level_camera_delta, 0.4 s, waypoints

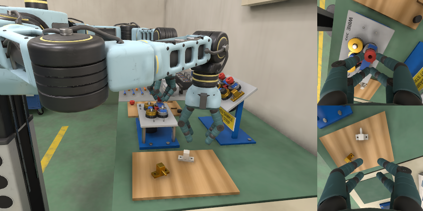R 113 256 493, 1 100 1, 98 0 -20, 31, tips 19 -23 131, 19 24 131, -19 23 131, -19 -23 131. L 22 251 786, -1 100 0, 87 1 49, 19, tips 18 17 130, 19 -17 131, -19 -5 128, -19 5 128. Base. Camera 392, 1 34 94, 100 -3 0

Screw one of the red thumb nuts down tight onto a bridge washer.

R499500501500499501501t500499500i500500501m500500500r500500500 L481499500499620500485t500482492i501528486m500520488r500480488 B500500500
